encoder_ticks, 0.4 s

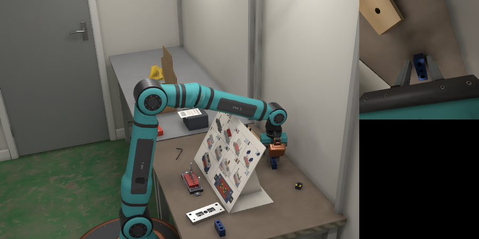R joints -14 7 105 0 67 105, 687 157 29, 0 0 -100, 100 -1 0, 36. Base. Camera 360 -1512 1108, -4 89 -46, 100 1 -6
1888,2130,3247,2047,2814,3238,36,0,0,2048

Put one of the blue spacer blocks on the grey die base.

1887,2127,3240,2047,2826,3232,0,0,0,2048
